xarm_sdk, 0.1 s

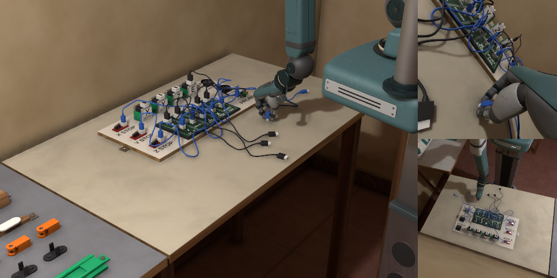R 504 -29 17, 5 -20 -98, 98 18 1, 3, tips 13 35 125, 16 59 126, 7 45 63. Base. Camera -654 1175 867, 67 -56 -49, -65 -76 -1
arm.set_servo_cartesian([504.1, -29.1, 16.8, 179.2, 11.8, 100.5])
arm.set_gripper_position(22)
arm.move_thumb(13.2, 34.6, 124.5)
arm.move_index(16.0, 59.2, 126.2)
arm.move_middle(6.7, 45.1, 62.6)
base.move(0.0, 0.0, 0.0)

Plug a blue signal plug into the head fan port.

arm.set_servo_cartesian([504.3, -29.7, 13.8, 179.6, 11.6, 100.6])
arm.set_gripper_position(82)
arm.move_thumb(13.7, 28.0, 124.5)
arm.move_index(15.0, 65.1, 125.6)
arm.move_middle(6.7, 44.6, 64.6)
